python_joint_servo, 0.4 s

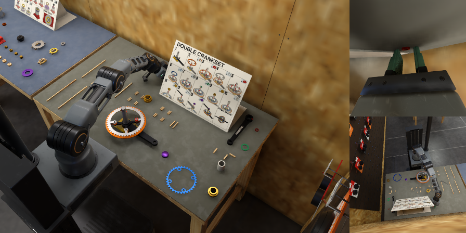R joints -12 80 42 -53 37 -98, 774 60 22, 58 -37 -73, 53 85 0, 29. Torso joints 584. Base. Camera -281 -723 1273, 51 36 -78, 58 -82 0
arm.servo_j([-0.210, 1.401, 0.727, -0.931, 0.643, -1.703])
arm.gripper.move(0.029)
torso.move(0.584)
base.move(0.000, 0.000, 0.000)

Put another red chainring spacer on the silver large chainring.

arm.gripper.move(0.000)
